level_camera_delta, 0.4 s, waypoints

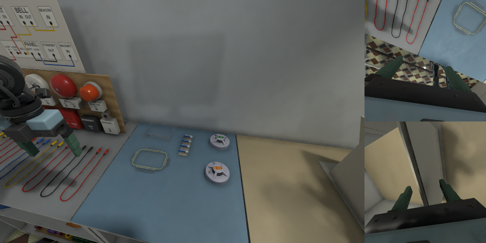R 610 338 223, 37 92 -9, -91 38 19, 70. L -345 306 267, 0 100 -1, 100 0 0, 110. Base. Camera 566, 0 61 79, 100 0 0

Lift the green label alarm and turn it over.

R461433509502509500503 L500500500 B500500500
